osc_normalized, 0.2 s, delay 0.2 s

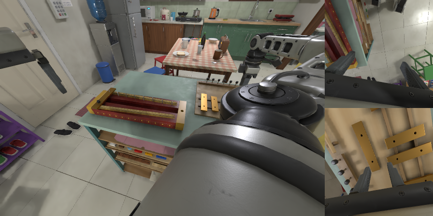R 78 -731 99, -11 -3 -99, -28 96 1, 40. L 428 -20 275, 0 0 -100, 0 100 0, 110. Base. Head -51 44. Camera 92 -63 428, 45 -55 -70, -77 -63 0

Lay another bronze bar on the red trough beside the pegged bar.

[-0.042, -0.048, -0.096, 0.007, 0.005, 0.038, 0.27, 0.000, 0.000, 0.000, 0.000, 0.000, 0.000, -1.00, 0.000, 0.000, 0.000, 0.000, 0.000]
